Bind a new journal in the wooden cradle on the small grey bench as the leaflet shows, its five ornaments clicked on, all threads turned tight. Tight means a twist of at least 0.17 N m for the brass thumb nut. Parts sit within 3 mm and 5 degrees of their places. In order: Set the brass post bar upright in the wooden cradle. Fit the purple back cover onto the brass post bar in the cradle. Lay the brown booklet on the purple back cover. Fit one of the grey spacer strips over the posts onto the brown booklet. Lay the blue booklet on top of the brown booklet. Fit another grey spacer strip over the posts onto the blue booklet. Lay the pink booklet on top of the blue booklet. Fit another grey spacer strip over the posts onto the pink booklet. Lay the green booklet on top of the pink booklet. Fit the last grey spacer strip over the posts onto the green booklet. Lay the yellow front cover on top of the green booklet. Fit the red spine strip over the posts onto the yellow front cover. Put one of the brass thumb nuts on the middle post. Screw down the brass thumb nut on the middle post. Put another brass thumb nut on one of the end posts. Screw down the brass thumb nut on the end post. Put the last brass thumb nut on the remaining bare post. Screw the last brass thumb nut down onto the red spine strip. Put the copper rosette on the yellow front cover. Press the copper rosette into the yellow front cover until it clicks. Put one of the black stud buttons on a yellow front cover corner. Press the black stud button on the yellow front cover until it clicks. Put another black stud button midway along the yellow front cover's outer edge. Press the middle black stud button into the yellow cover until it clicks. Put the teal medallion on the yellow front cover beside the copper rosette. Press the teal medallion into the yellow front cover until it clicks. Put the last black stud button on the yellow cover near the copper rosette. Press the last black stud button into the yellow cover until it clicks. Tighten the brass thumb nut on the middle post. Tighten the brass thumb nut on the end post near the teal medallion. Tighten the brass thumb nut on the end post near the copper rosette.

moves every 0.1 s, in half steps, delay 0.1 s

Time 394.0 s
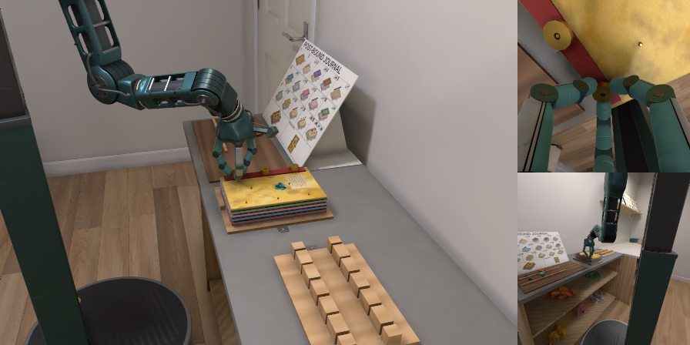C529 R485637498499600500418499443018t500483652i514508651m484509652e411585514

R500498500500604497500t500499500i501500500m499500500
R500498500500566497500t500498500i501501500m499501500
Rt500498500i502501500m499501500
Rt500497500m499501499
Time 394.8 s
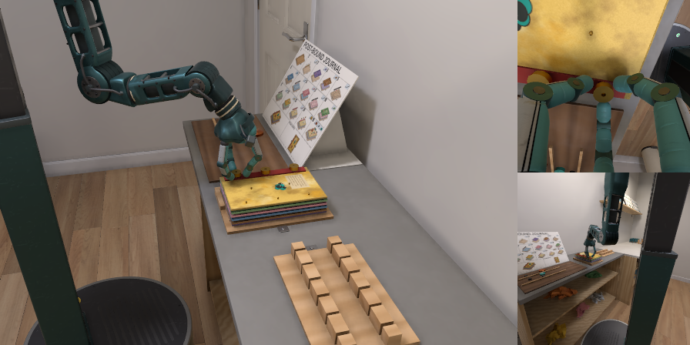C529 R485637498500600500400500510031t500476652i520511652m479512652e404586518

R500502500500458500500
R500502500499416501500i501501500
R503500500500392500500
R503500500501382501500t500501501i498499500m502499500
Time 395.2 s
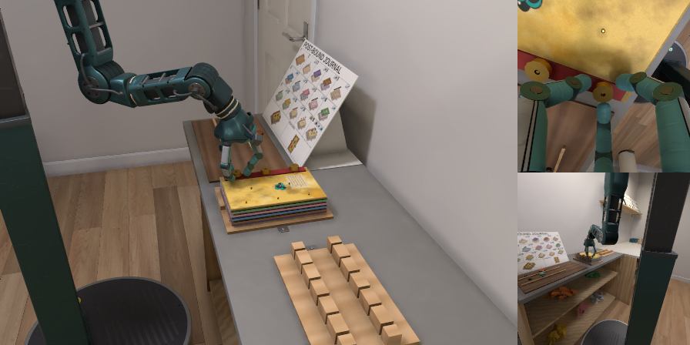C529 R485637498499600499402499481035t500475652i522513653m477513653e406586517

R503500500500380500500t500504500i496498500m504497500
R501498501500380500500
R500498500501378501500t500505500i495497500m505497500
R500500500501382501500t500505500i496498500m505497500
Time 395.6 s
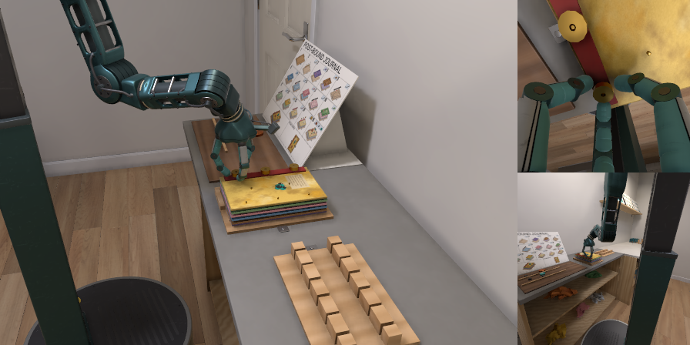C529 R485637498500600499449499414028t500478652i519511652m480511653e416583511

R500500500501418501500t500502500i499499500m502499500
R500500500501468501500t500503498i496497497m505497497
R500500500500532500500t500508496i489494494m512493493
R500500500500584500500t500509496i488493494m513493493
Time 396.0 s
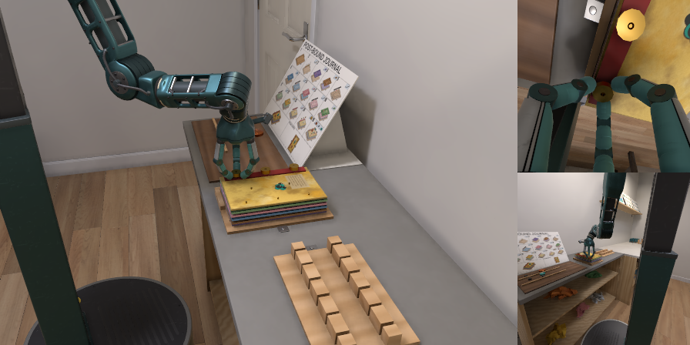C529 R485637498500600500505500400022t500481652i516509652m483510653e426580507

R500498500500612500500t500509496m513492493
R500498500499620499500t500510496i488493494m514492493
R500498500499622499500t500511494i486492492m516491491
R500498500499620499500t500510495i487493493m514491492
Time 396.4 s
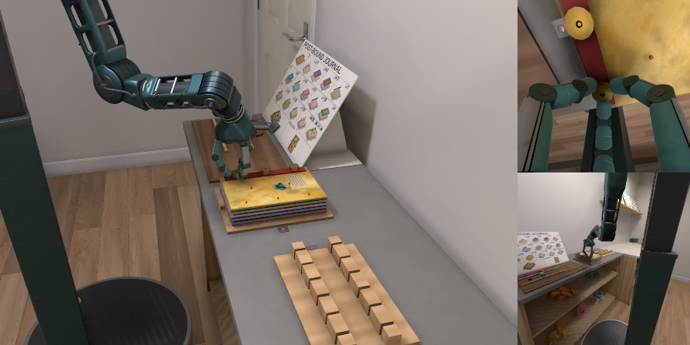C529 R485637498499600500439499421019t500482651i514508651m484509652e415584511

R500498500499618499500t500504498i495497497m506496497
R500498500500612497500t500499500i501500500m499500500
R501498499500582497500t500498500i501501500
R503498500500540497500t500498500i501501500m499501500
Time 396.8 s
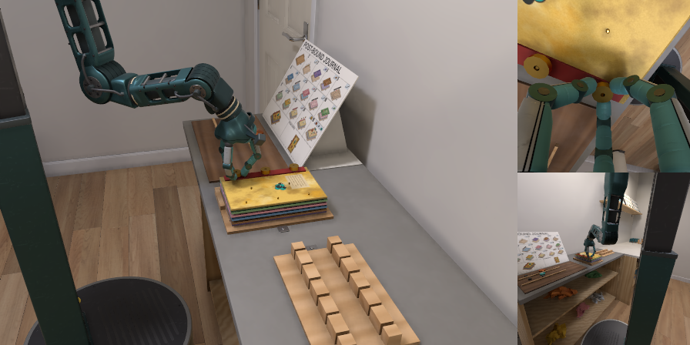C529 R485637498500600500400500500021t500481651i516509652m482510652e405586518

R501500501500484500500t500497500i502501499m499501499
R500500500499432501500t500496500i504502500m498501499
R500500500500400503500m497501499
R501502501501384501500i503502500m497501500
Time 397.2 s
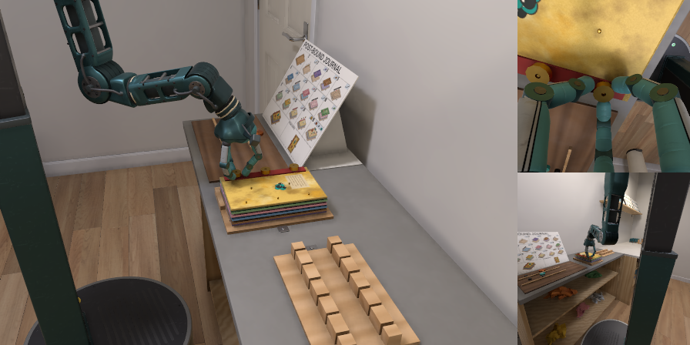C529 R485637498500600499401499489026t500478651i518510651m481511652e406586517

R501500501501380499500t500503501i498499501m503499501
R501500501501378499500t500502501m502499501
R500500500501378501500t500503501m503498501
R500500500501380501500t500504500i496498500m504498500
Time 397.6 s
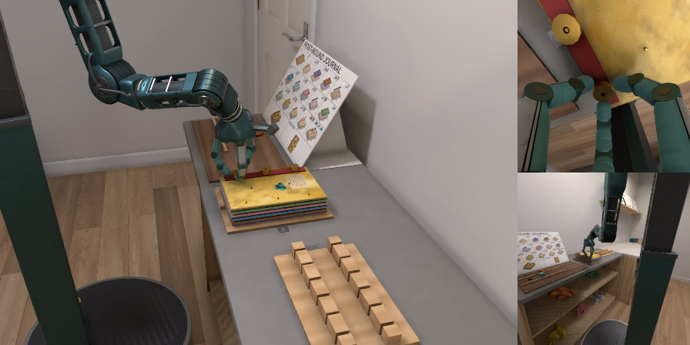C529 R485637498500600499442499418027t500479652i518511652m481511652e415584511

R500498500501402501500t500502499i497498499m503498499
R501498501500446500500t500507497i491495496m510494495
R500500500500504500500t500512494i485491491m516491491
R500500500499566501500t500512494i485491491m516491491
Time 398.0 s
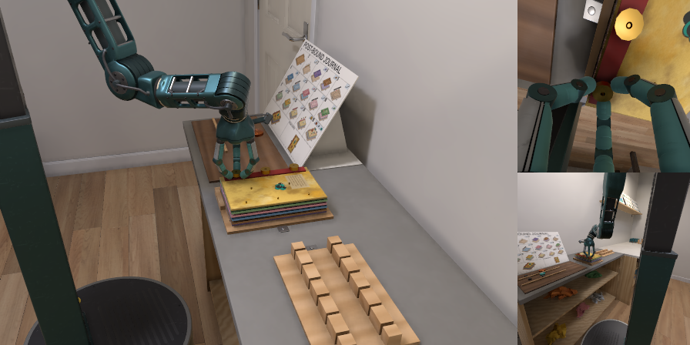C529 R485637498500600500505500400021t500481652i515509652m483510652e425580507

R500500500499604501500t500511495i486492492m515491492
R500498500500620500500t500512495
R499498499500622497500t500513494i484491491m517490490
R500498500500622497500
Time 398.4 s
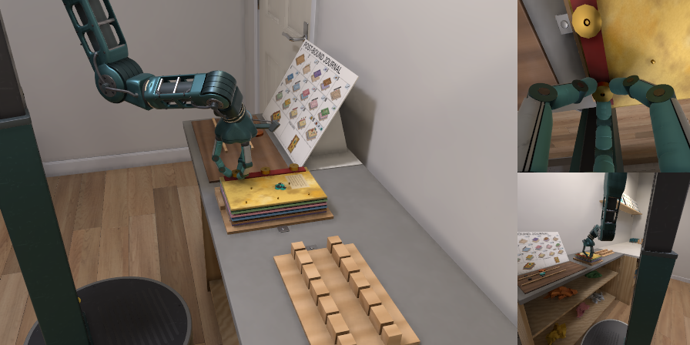C529 R485637498499600500446499416018t500482651i514508651m484509652e417583511

R500498500499618499500t500507497i491495496m510494495
R500498500499614499500t500501500i499500500m501499500
R500498500499598499500t500499500i501500500m499500500
R503498500500558497500t500498500i501501500m499501500
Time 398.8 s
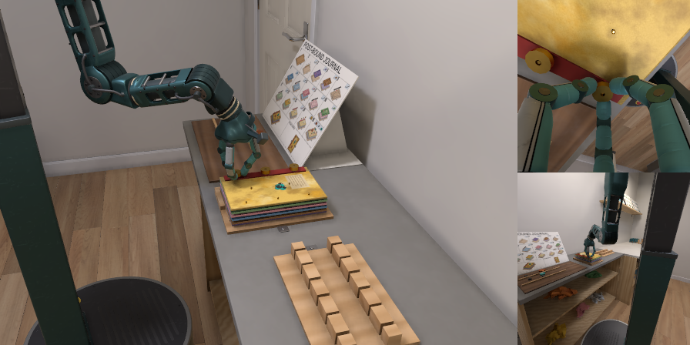C529 R485637498499600500401499485019t500482652i515508652m483510652e406586517

R503500500501508499500t500498499i502501499m499501499
R500502500500450500500t500497499i502501499m499501499
R500502500499410501500t500497500i503502499m498501499
R500500500499388501500
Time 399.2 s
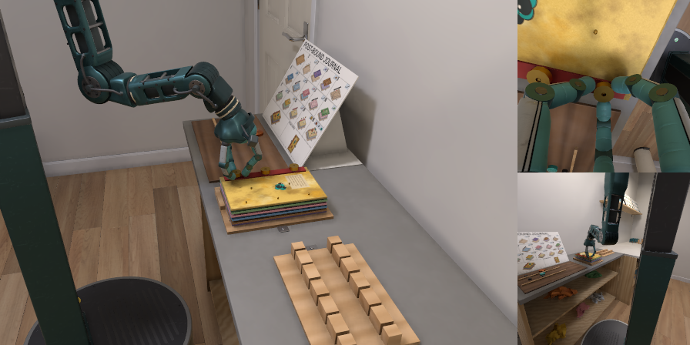C529 R485637498500600500401500486025t500479651i517510651m481511652e406586516

R501500501500382500500t500500502i500500502m501499501
R501500501503380500500t500502501
R501500501501380501500t500504501i498499501m503498501
R500498500500378500500t500505500i496498500m504498500
